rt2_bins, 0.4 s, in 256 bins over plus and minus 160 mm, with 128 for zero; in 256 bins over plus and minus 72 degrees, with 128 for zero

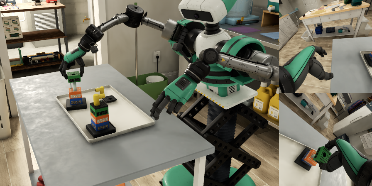R 668 -222 162, -2 -21 -98, 99 -14 1, 50, tips 15 14 124, 24 79 125, 7 79 125, -10 43 56, -22 42 51. L 510 346 209, 19 -36 -91, -89 -45 -1, 71, tips 15 -3 124, 24 -90 125, 6 -90 125, -10 -41 66, -21 -39 60. Base. Camera 962 1161 685, -38 -83 -41, -91 42 -1

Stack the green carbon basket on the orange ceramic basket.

0 128 128 121 128 128 128 161 128 128 128 128 128 128 128 128 128 128 128 128 128 128 128 128 128 128 128 128 128 65 128 128 128 128 128 128 128 128 128 128 128 128 128 128 128 128 128 128
